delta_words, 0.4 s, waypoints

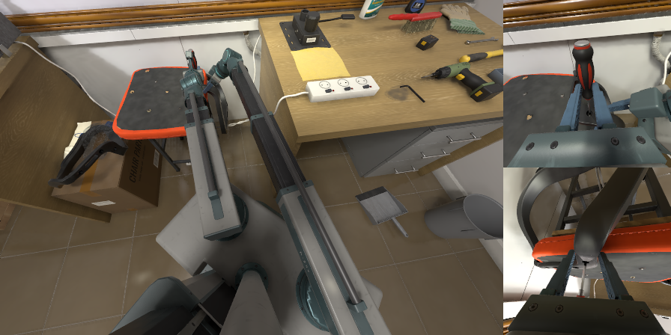R -233 619 786, -63 74 21, -27 4 -96, 47. L -268 524 795, -18 34 92, 98 0 19, 20. Camera 1211, 0 89 45, 100 0 0

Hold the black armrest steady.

R away 1 cw 1 close 9 L left 1 down 3 away 2 tipnear 1 close 20
